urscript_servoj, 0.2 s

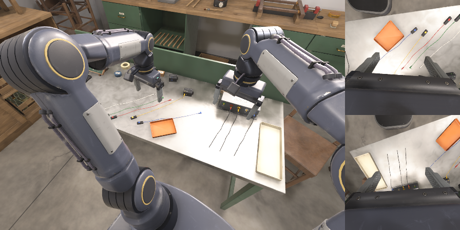R joints -51 41 -15 67 -6 86 40, 439 78 280, 0 0 -100, 0 100 0, 110. L joints 21 7 0 96 -20 70 -15, 384 410 209, 0 0 -100, 0 100 0, 110. Torso joints 528. Camera 35 45 685, 51 35 -78, 57 -82 0
servoj([-0.8969, 0.7220, -0.2566, 1.1637, -0.1012, 1.4967, 0.7027]) # right
rq_move(0) # right
servoj([0.3718, 0.1245, 0.0030, 1.6774, -0.3468, 1.2280, -0.2697]) # left
rq_move(0) # left
set_torso([0.528])

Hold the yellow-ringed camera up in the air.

servoj([-0.8975, 0.7220, -0.2564, 1.1631, -0.1012, 1.4989, 0.7034]) # right
servoj([0.3728, 0.1265, 0.0025, 1.6745, -0.3458, 1.2298, -0.2717]) # left
